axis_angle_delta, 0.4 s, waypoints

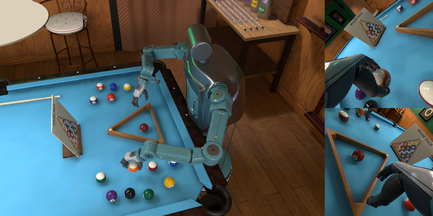R 436 -130 861, -15 -6 -99, 88 44 -17, 63, tips 15 7 124, 21 86 126, 4 86 126. L 586 333 850, 0 1 -100, -83 56 1, 51, tips 15 -13 124, 21 -80 125, 4 -79 125. Base. Camera 684 1186 2063, -20 -70 -68, -96 27 1

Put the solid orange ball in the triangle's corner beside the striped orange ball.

right position: -3.1 -14.3 -0.1; rotation: 0.34 -0.48 0.81 7.6; gripper: 6.4; thumb: 0.0 -0.1 0.0; index: 0.0 0.0 0.0; middle: 0.0 0.0 0.0
left position: -7.3 -11.8 1.6; rotation: 0.07 0.05 -1.00 23.6; gripper: 3.6; thumb: 0.1 -1.3 -0.1; index: 0.0 0.9 -0.1; middle: 0.0 0.5 -0.1
base: 0.0 0.0 0.0
